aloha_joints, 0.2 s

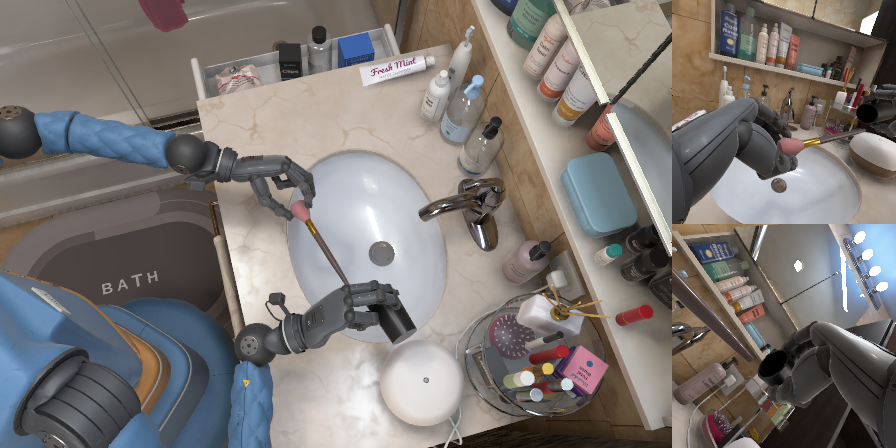R joints -23 44 6 136 -62 -71 66, 403 -514 205, 50 -80 -33, 45 -8 89, 43, tips 17 15 124, 26 75 125, 6 74 124, -14 43 56. L joints 69 -4 -83 67 68 -11 46, 501 -283 143, -23 -80 -55, -82 46 -32, 26, tips 17 -24 123, 25 -67 124, 6 -67 124, -13 -42 57. Torso joints 354. Camera 209 -524 1172, 27 15 -95, 50 -87 1
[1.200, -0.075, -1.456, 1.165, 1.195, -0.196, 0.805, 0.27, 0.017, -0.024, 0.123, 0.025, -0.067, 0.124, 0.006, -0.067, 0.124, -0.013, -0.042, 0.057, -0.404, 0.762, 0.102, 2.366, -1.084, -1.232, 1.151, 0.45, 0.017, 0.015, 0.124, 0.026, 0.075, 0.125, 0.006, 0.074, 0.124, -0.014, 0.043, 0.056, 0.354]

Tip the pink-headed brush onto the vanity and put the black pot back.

[1.127, -0.082, -1.426, 1.269, 0.839, -0.308, 1.063, 0.12, 0.020, -0.049, 0.116, 0.024, -0.055, 0.122, 0.006, -0.057, 0.120, -0.013, -0.041, 0.058, -0.466, 0.743, 0.216, 2.354, -1.040, -1.182, 1.316, 0.30, 0.019, 0.040, 0.119, 0.025, 0.062, 0.122, 0.006, 0.062, 0.120, -0.013, 0.043, 0.056, 0.354]
